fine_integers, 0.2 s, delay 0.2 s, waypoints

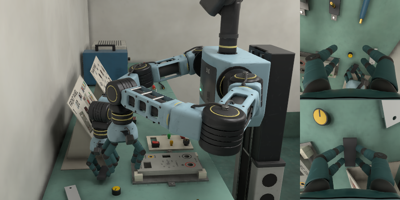R 492 68 37, 0 0 -100, 98 -17 0, 24, tips 19 -20 130, 19 20 131, -19 21 131, -19 -20 131. L 425 252 162, 0 0 -100, 98 21 0, 57, tips 19 37 131, 19 -37 131, -19 -37 131, -19 37 131. Base. Camera 435 1101 635, -10 -95 -31, -100 10 1
49190,6777,3738,-24042,-20185,-69,2425,1856,-2006,13047,1857,2039,13096,-1857,2052,13102,-1857,-2004,13091,42497,25177,16178,19709,24424,-39,5748,1857,3670,13084,1857,-3698,13114,-1857,-3666,13099,-1857,3664,13096,0,0,0

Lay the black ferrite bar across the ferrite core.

49259,6778,4984,-24055,-20175,2,1008,1856,-756,12588,1857,7,12286,-1857,45,12324,-1857,31,12323,42533,25162,16158,19810,24378,55,5734,1857,3606,13079,1857,-3744,13116,-1857,-3702,13101,-1857,3701,13098,28,68,0
